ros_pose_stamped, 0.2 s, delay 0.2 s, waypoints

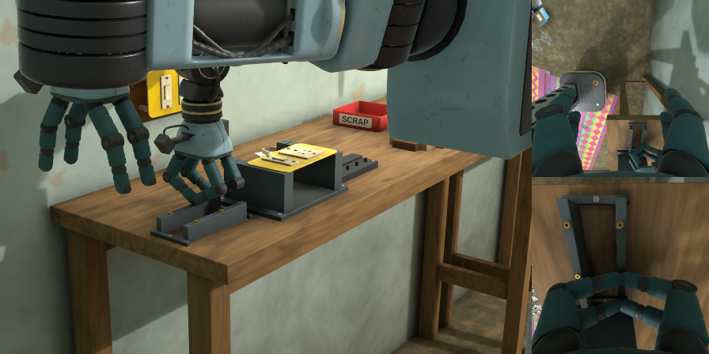R 471 49 20, 0 0 -100, 100 0 0, 0, tips 19 -6 109, 19 7 109, -19 6 108, -19 -6 109. L 380 329 164, 0 0 -100, 100 0 0, 112, tips 19 66 131, 19 -66 131, -19 -66 131, -19 66 131. Base. Camera -311 898 434, 59 -75 -31, -79 -62 0
right_pose: {position: {x: 0.4709, y: 0.0493, z: 0.0200}, orientation: {x: -0.707, y: -0.707, z: 0.000, w: 0.002}}
right_gripper: {position: 0.0000}
right_thumb: {thumb_x: 0.0186, thumb_y: -0.0060, thumb_z: 0.1092}
right_index: {index_x: 0.0186, index_y: 0.0070, index_z: 0.1092}
right_middle: {middle_x: -0.0186, middle_y: 0.0058, middle_z: 0.1083}
right_ring: {ring_x: -0.0186, ring_y: -0.0056, ring_z: 0.1087}
left_pose: {position: {x: 0.3798, y: 0.3287, z: 0.1644}, orientation: {x: -0.709, y: -0.705, z: 0.000, w: 0.002}}
left_gripper: {position: 0.1117}
left_thumb: {thumb_x: 0.0186, thumb_y: 0.0660, thumb_z: 0.1310}
left_index: {index_x: 0.0186, index_y: -0.0663, index_z: 0.1307}
left_middle: {middle_x: -0.0186, middle_y: -0.0664, middle_z: 0.1310}
left_ring: {ring_x: -0.0186, ring_y: 0.0664, ring_z: 0.1307}
base: {forward: 0.0000, left: 0.0000, turn_left: 0.000}

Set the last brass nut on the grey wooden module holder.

right_pose: {position: {x: 0.4709, y: 0.0492, z: 0.0200}, orientation: {x: -0.706, y: -0.708, z: 0.000, w: 0.000}}
right_gripper: {position: 0.0134}
right_thumb: {thumb_x: 0.0186, thumb_y: -0.0150, thumb_z: 0.1092}
right_index: {index_x: 0.0186, index_y: 0.0150, index_z: 0.1092}
right_middle: {middle_x: -0.0186, middle_y: 0.0170, middle_z: 0.1093}
right_ring: {ring_x: -0.0186, ring_y: -0.0168, ring_z: 0.1097}
left_pose: {position: {x: 0.3804, y: 0.3288, z: 0.1642}, orientation: {x: -0.709, y: -0.705, z: 0.000, w: 0.002}}
left_gripper: {position: 0.0996}
left_thumb: {thumb_x: 0.0186, thumb_y: 0.0552, thumb_z: 0.1316}
left_index: {index_x: 0.0186, index_y: -0.0561, index_z: 0.1314}
left_middle: {middle_x: -0.0186, middle_y: -0.0573, middle_z: 0.1318}
left_ring: {ring_x: -0.0186, ring_y: 0.0561, ring_z: 0.1315}
base: {forward: 0.0001, left: -0.0005, turn_left: -0.001}
